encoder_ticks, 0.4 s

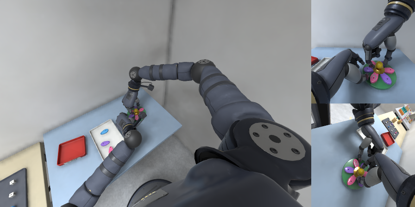R joints 81 38 -97 80 112 -69 -78, 533 -167 50, 6 -17 -98, -37 91 -18, 17, tips 15 24 124, 15 70 126, 7 43 70, -10 41 61, -22 40 56. L joints 26 2 -67 96 -33 -77 109, 516 -116 33, 50 -43 -75, -83 -48 -28, 19, tips 15 -23 124, 15 -70 125, 6 -43 75, -10 -40 66, -21 -39 60. Torso joints 719. Base. Camera 114 -43 587, 55 -36 -75, -54 -84 0
2968,2480,948,2953,3320,1261,1166,17,15,24,124,15,70,126,7,43,70,-10,41,61,-22,40,56,2348,2069,1281,3139,1670,1176,3291,19,15,-23,124,15,-70,125,6,-43,75,-10,-40,66,-21,-39,60,719,0,0,2048

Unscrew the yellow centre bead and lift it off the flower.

3011,2568,874,3117,3126,1504,1800,18,15,24,124,15,69,126,6,43,74,-10,40,65,-21,40,58,2348,2071,1280,3132,1669,1177,3291,21,8,-21,124,15,-71,125,6,-43,75,-9,-40,66,-21,-40,60,718,0,0,2048
